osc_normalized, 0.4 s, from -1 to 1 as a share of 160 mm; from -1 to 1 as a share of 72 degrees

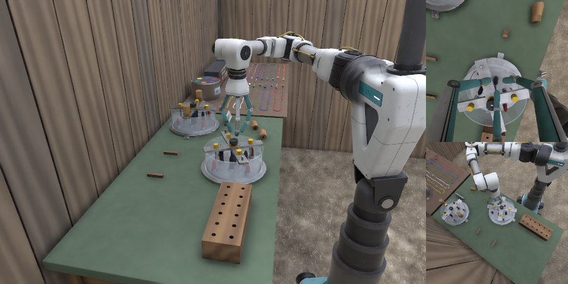R 379 -326 129, 0 0 -100, -85 53 0, 30, tips 0 -22 199, 18 11 200, -18 11 200. Base. Camera 489 738 625, -2 -89 -45, -100 3 -2

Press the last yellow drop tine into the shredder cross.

[0.002, 0.002, 0.004, 0.000, 0.000, 0.000, 0.75, 0.000, 0.026, 0.000, -0.032, -0.019, 0.000, 0.030, -0.017, 0.001, 0.000, 0.000, 0.000]
